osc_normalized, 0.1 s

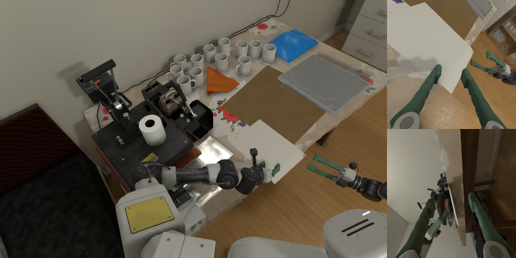R 679 -166 752, 42 91 0, 1 0 -100, 84. L 599 47 823, 62 -44 -65, -27 -90 36, 50. Camera 95 205 1779, 57 19 -80, 17 -98 -11

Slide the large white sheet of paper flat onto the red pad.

[0.000, 0.000, 0.000, 0.000, 0.000, 0.000, -0.35, -0.031, -0.003, 0.003, -0.081, -0.019, 0.055, 0.20]
